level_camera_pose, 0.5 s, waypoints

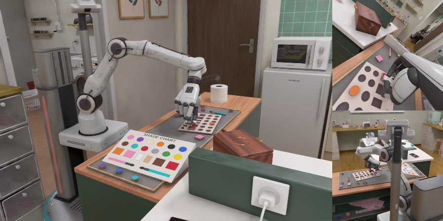R 110 496 1235, 0 100 -1, -43 -1 -90, 4, tips 25 49 154, 25 85 156, 9 64 89, -14 60 80, -32 60 73. Base. Camera 535, -1 33 95, 100 4 0
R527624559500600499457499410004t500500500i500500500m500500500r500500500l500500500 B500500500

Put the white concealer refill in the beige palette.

R536626580501600500461500408000t501506497i501494497m500500501l501499501
